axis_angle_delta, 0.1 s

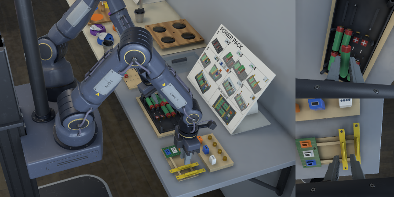R 406 -359 67, 0 0 -100, -2 -100 0, 22. L 444 -20 75, 34 7 -94, -92 -17 -35, 17. Base. Camera -120 -1261 1169, 30 72 -63, 93 -37 2

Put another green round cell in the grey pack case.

right position: 0.0 0.0 0.0
left position: 0.1 -1.9 -2.0; rotation: -0.02 -0.12 -0.99 10.4; gripper: 0.0
base: 0.0 0.0 0.0
